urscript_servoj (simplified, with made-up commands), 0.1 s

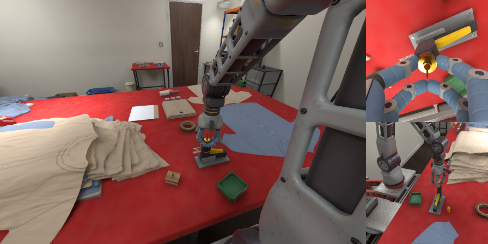R joints 8 6 128 0 46 103, 684 -51 148, 0 1 -100, -36 -93 0, 18, tips 18 -16 146, 18 18 146, -18 5 142, -18 -5 142. Torso joints 336. Base. Camera 321 165 527, 80 -23 -55, -28 -96 0
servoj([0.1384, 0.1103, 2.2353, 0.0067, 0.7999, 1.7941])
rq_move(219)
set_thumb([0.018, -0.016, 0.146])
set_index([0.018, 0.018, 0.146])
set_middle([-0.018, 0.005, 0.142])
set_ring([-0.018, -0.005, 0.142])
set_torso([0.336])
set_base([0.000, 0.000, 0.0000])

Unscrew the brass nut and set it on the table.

servoj([0.1632, 0.1110, 2.2311, 0.0027, 0.8052, 1.2310])
rq_move(249)
set_thumb([0.018, 0.009, 0.134])
set_index([0.018, -0.017, 0.128])
set_middle([-0.018, -0.015, 0.129])
set_ring([-0.018, 0.015, 0.129])
set_base([0.000, 0.000, -0.0003])
